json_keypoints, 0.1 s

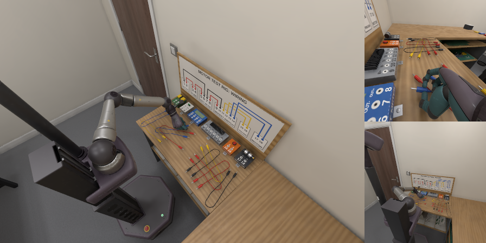R 576 55 847, 42 -27 -87, -53 -85 1, 2, tips 18 34 106, 25 57 108, 7 45 63, -10 43 56, -22 42 51. Base. Camera 174 -523 1862, 33 50 -80, 78 -62 -7
{"arm": {"points": [525.1, 87.5, 951.2, 581.5, 64.1, 847.3, 570.0, 45.9, 847.4], "thumb": [17.5, 34.1, 106.0], "index": [24.7, 56.5, 108.3], "middle": [6.6, 44.8, 62.8], "ring": [-10.1, 42.8, 55.7], "little": [-21.9, 42.2, 50.6]}, "base": [0.0, 0.0, 0.000]}

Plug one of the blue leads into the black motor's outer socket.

{"arm": {"points": [521.1, 65.6, 962.5, 581.2, 56.2, 858.5, 575.1, 37.1, 858.7], "thumb": [19.0, 47.0, 100.0], "index": [20.6, 44.2, 101.4], "middle": [6.6, 44.8, 62.7], "ring": [-10.1, 43.4, 55.4], "little": [-21.5, 42.1, 50.4]}}
